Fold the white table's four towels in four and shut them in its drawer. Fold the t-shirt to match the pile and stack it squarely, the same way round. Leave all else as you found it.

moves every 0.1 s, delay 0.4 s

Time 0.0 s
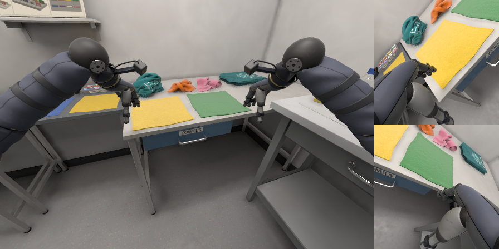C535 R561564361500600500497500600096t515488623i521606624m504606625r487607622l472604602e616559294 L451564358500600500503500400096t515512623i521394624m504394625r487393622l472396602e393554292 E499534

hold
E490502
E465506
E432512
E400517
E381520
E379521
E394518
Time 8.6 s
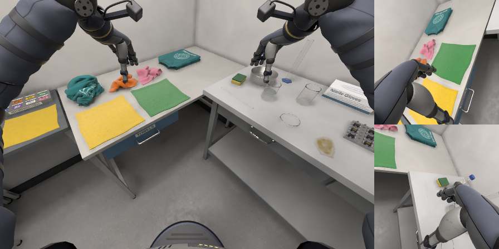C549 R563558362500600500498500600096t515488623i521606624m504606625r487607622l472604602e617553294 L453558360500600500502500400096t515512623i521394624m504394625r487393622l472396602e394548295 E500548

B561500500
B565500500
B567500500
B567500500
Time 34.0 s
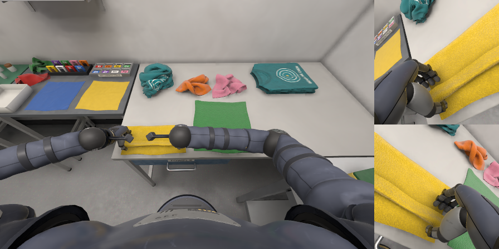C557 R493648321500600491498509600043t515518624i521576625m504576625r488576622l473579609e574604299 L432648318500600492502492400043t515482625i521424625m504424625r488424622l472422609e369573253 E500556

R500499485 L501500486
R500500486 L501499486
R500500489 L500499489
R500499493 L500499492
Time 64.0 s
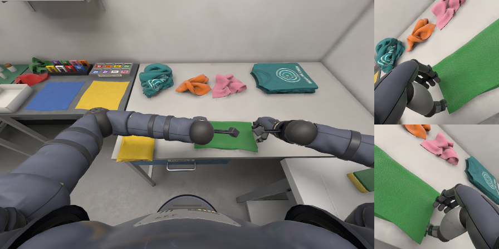C557 R579634325500600500501500600037t515521624i521573625m504573625r488573622l472575609e640561253 L517635324500600500497500400038t515480625i521427625m504427625r487427622l472425609e435589307 E500556

R505491504500499500500 L497500503501513499500e485491501
R507490505 L497500504501516499500i500501500
R509489506 L497499504502517499500
R510489507t500502500r500499500l500499500 L497500504502518499500r500501500l500501500
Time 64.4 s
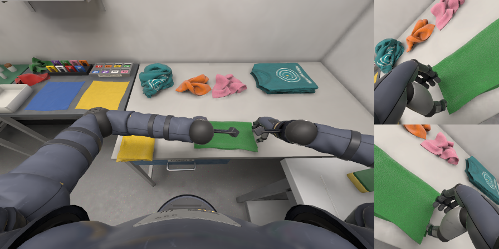C557 R579634325500600500500500600037t515521624i521573625m504573625r488573622l472575609e640561253 L517635324500600500494500400038t515480625i521427625m504427625r487427622l472425609e434589307 E500556

R511489509t500501500i500499500m500499500 L497500505501518499500
R512489510500499500500 L497500505501517499500t500499500m500501500
R513489510 L498500504502517498500e483489499
R514489511t500501500 L498500504502517498500t500498500
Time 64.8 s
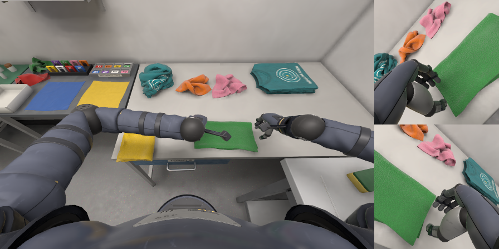C557 R582630327500600500500500600037t515521624i521573625m504573625r488573622l472575609e641559251 L516635326501600502472502404036t515479625i521428625m504428625r487427622l472425609e427586307 E500556

R514489512t500501500 L498500504501518499500t500499500i500501500
R515489513t500501500 L498500504501518499500t500499500i500501500r500501500
R516490513500499500500t500499500 L498500505501517499500
R516490513t500501500r500499500l500499500 L499501504501517499500
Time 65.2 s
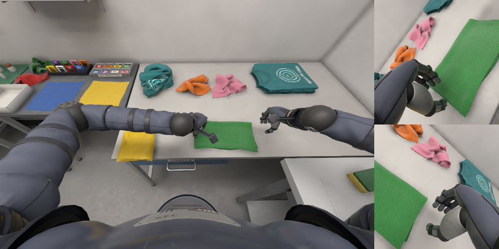C557 R587625331500600500499500600035t515522624i521572625m504572625r488573622l472575609e641557249 L515635328504600504448505415035t515478625i521428625m504428625r487428622l472426609e419581306 E500556

R517489514t500500501m500499500 L499501504501517498500
R518488515t500501500m500499500 L499501505501517498500m500501500l500501500e494483502
R520488518i500499500 L499502505501518497500e498479504
R523488521 L499504505501518497500e499480504
